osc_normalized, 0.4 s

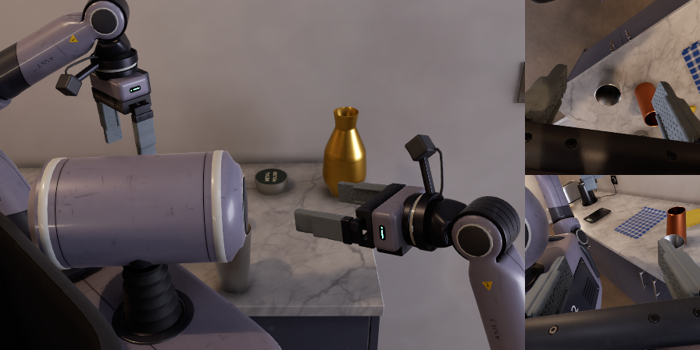R 298 -73 427, -18 96 -20, 98 16 -11, 94. L 206 272 435, 0 0 -100, 0 100 0, 94. Camera -190 -508 857, 57 65 -50, 74 -67 -4

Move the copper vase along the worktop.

[0.000, 0.000, 0.000, 0.000, 0.000, 0.000, -1.00, 0.015, 0.030, -0.025, -0.039, -0.005, 0.070, -1.00]
